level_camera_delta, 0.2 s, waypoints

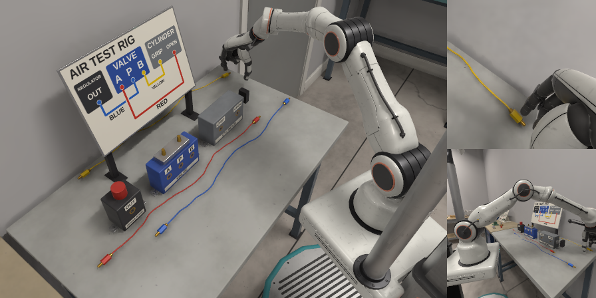R 50 909 1269, 0 100 0, -80 0 60, 56, tips 21 12 177, 22 118 178, 9 62 106, -14 57 94, -30 55 85. Base. Camera 957, 0 74 68, 100 0 0

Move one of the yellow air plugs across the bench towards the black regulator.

R497496510500500500486t500509497i500488486m500500500r500500500l500500500 B500500500
